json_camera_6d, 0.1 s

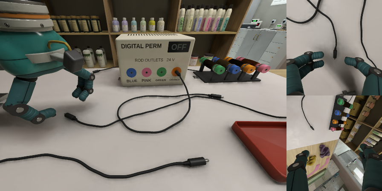R 397 -179 102, 28 19 94, -36 -89 28, 126, tips 0 -75 146, 12 74 147, -12 74 147. L -169 24 230, -8 79 61, -43 52 -73, 46, tips 0 32 129, 12 -31 130, -12 -31 130. Base. Head 11 35. Camera 194, 0 -81 -58
{"right": {"position": [0.397, -0.179, 0.102], "rotation": [-0.890, 0.418, 0.183, -0.359, -0.890, 0.282], "gripper": 0.126, "thumb": [0.000, -0.075, 0.146], "index": [0.012, 0.074, 0.147], "middle": [-0.012, 0.074, 0.147]}, "left": {"position": [-0.169, 0.024, 0.230], "rotation": [0.897, 0.320, -0.303, -0.434, 0.524, -0.733], "gripper": 0.046, "thumb": [0.000, 0.032, 0.129], "index": [0.012, -0.031, 0.130], "middle": [-0.012, -0.031, 0.130]}, "base": [0.000, 0.000, 0.000], "head": [0.188, 0.619]}

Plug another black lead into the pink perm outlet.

{"right": {"position": [0.397, -0.179, 0.102], "rotation": [-0.890, 0.418, 0.183, -0.359, -0.890, 0.282], "gripper": 0.126, "thumb": [0.000, -0.075, 0.146], "index": [0.012, 0.074, 0.147], "middle": [-0.012, 0.074, 0.147]}, "left": {"position": [-0.169, 0.028, 0.233], "rotation": [0.901, 0.315, -0.297, -0.426, 0.523, -0.738], "gripper": 0.046, "thumb": [0.000, 0.032, 0.129], "index": [0.012, -0.031, 0.130], "middle": [-0.012, -0.031, 0.130]}, "base": [0.000, 0.000, 0.000], "head": [0.188, 0.618]}
